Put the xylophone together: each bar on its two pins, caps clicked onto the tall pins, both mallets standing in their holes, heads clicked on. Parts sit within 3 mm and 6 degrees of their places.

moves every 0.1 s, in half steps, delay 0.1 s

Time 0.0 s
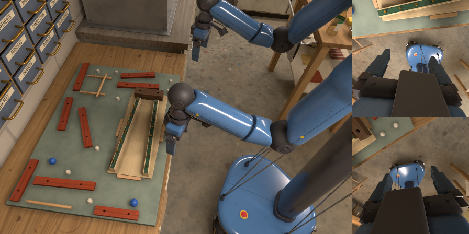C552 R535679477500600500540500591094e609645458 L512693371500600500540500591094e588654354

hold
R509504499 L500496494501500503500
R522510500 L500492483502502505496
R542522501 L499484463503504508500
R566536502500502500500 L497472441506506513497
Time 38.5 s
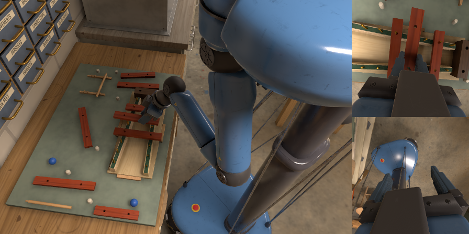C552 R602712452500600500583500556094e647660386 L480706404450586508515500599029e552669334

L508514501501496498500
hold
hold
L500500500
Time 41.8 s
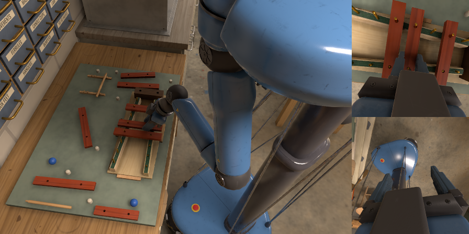C552 R602712452500600500583500556094e647660386 L482716404450586506512500599034e551668331

L500494500
L500480500
L499460508
L495438524499498497500
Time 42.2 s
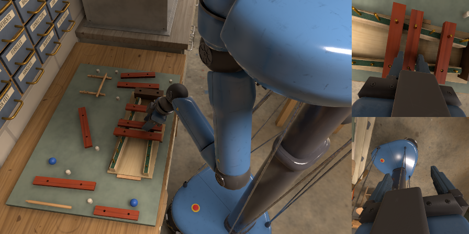C552 R602712452500600500583500556094e647660386 L482713404450586506512500599034e551668331

L489436545498496493500
L484454573499496491500
L480478595500494489503
L477500603498492489500
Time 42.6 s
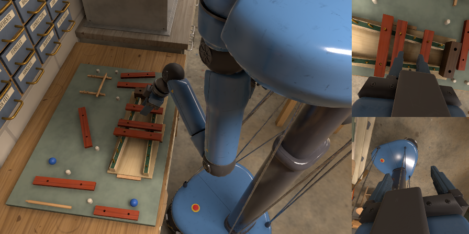C552 R602711452500600500583500556094e647660386 L479702416454589505509500600034e543673343

L477512603499492487505
L480520602501492487500
L480524602501494487506
L480524602501494487500
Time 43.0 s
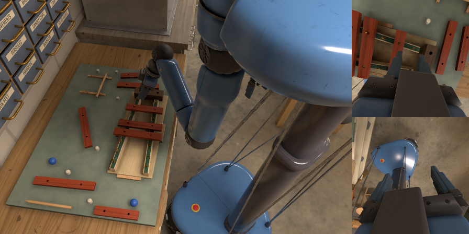C552 R602711452500600500583500556094e647660386 L474706442464593501502500600040e528675373

L480526602501492487500
L480526602501492487500
L480526602502494488503
L480526602502494488500
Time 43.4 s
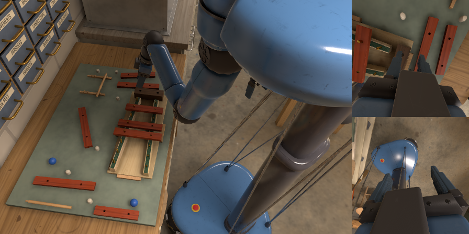C552 R602712452500600500583500556094e647660386 L470711462472596498497501600043e521670389

L479526599502494488500
L481524593502494490500
L483524582502494490500
L489524556
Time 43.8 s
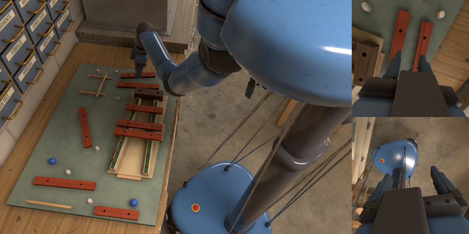C552 R602712452500600500583500556094e647660386 L466717483480598497492501600043e511659409

L493520529503498497500
L498512512
hold
hold
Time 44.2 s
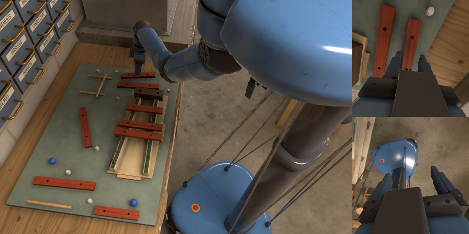C552 R602712452500600500583500556094e647660386 L464720489483598498490500600043e507651418

hold
L498508499
L497516497
L497524497
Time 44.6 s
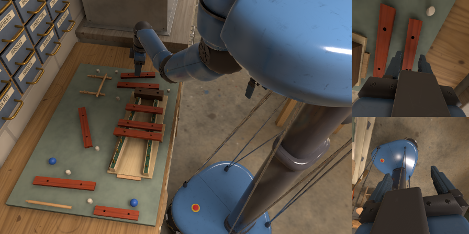C552 R602712452500600500583500556094e647660386 L464721489483598498491500600043e507651418

L498528499
L498524499
L500516500
hold
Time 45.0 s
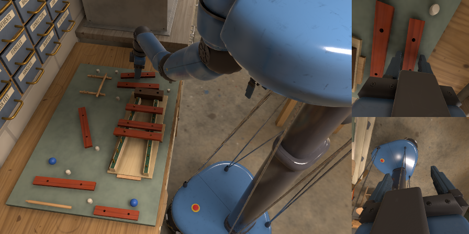C552 R602712452500600500583500556094e647660386 L464727489483598498491500600043e507650419

hold
L501500498500500500460
L501500498500500500460
L500500500500500500460
hold
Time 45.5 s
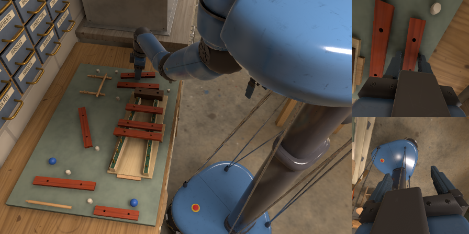C552 R602712452500600500583500556094e647660386 L464727489483598498491500600043e507650419

hold
L500500500500500500470
L500496500
L501486498
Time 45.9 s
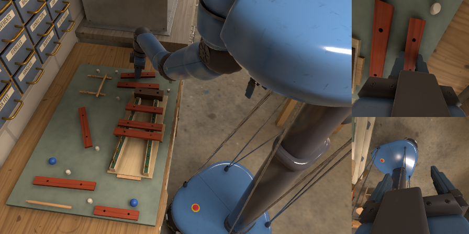C552 R602712452500600500583500556094e647660386 L464727489483598498491500600029e507650419

L500472494
L504454474500502500500
L509440448500504500500
L512448423498506499500
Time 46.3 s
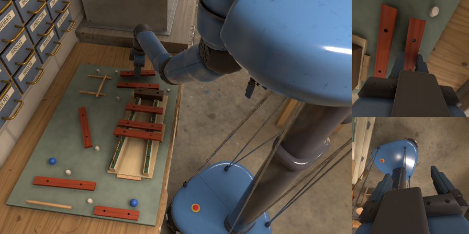C552 R602712452500600500583500556094e647660386 L464721486483598499491500600029e508654415

L516460410498508499500
L517472401498508499500
L517480400498508499500
L517486400498508499500
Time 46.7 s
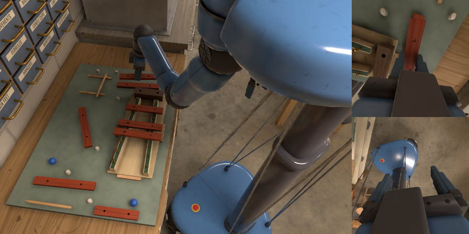C552 R602712452500600500583500556094e647660386 L467712468483598500497500600029e514666398

L517488400500508500500
L517486400500508500500
L517486400498510499500
L517486400498510499500
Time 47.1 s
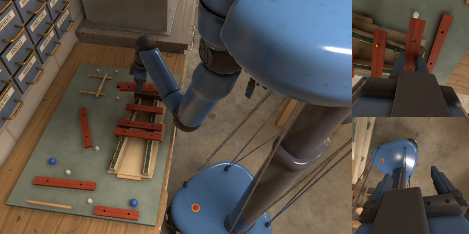C552 R602712452500600500583500556094e647660386 L471708446483598501503499600029e522673380

L517488400498508499500
L516494403497508501500
L514504413497508501500
L510514442
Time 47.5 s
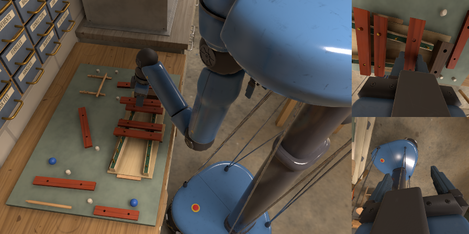C552 R602712452500600500583500556094e647660386 L475706424483599502510500600029e531675364

L505520472500502500500
L502516490
L501508498
hold
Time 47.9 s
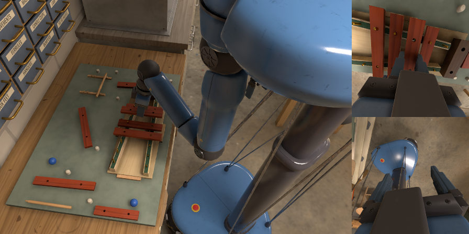C552 R602711452500600500583500556094e647660386 L476709416483598502512500599029e537675358

hold
L500500500
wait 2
L500504500
L500508500
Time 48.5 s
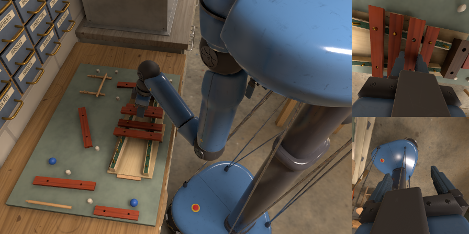C552 R602712452500600500583500556094e647660386 L476710416483598502512500599029e537675358

L500510500500498500500
L500508500
L500508500
L500510500
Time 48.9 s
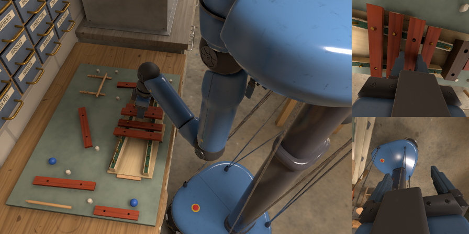C552 R602712452500600500583500556094e647660386 L476712416483598502512500599029e537675357

L500510500
L500510500
L500510500
L500508500
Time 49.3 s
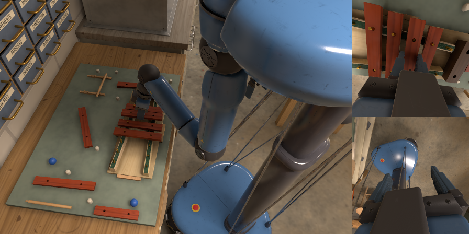C552 R602712452500600500583500556094e647660386 L476714416483599502512500599029e538675357

L501508498
L501510498
L502510501
L502508501
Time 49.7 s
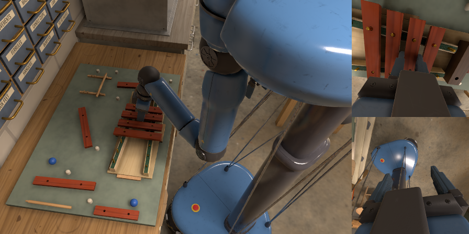C552 R602712452500600500583500556094e647660386 L476716416483599502512500599029e538675356

L500504500
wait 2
L500502500500500500510
L500502500500500500505
hold
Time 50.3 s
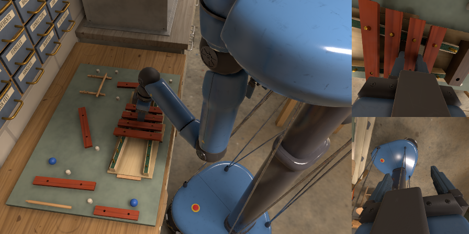C552 R602712452500600500583500556094e647660386 L476717416483598502511500599029e538675356

hold
hold
hold
L500490500
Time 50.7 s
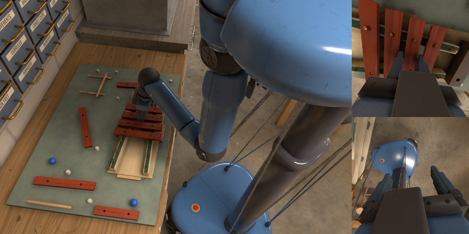C552 R602712452500600500583500556094e647660386 L476718416483599502512500599034e538675356

L501476498
L495456492
L485434477
L472430457499500497500
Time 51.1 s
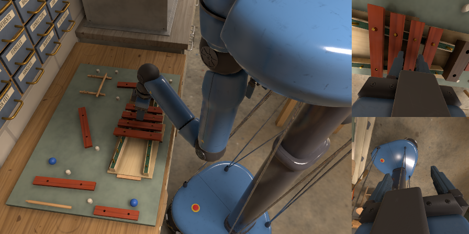C552 R602712452500600500583500556094e647660386 L475708413483598502512500599034e538675357

L457448434500500496500
L448470418500500496503
L444488412498498495500
L443502409
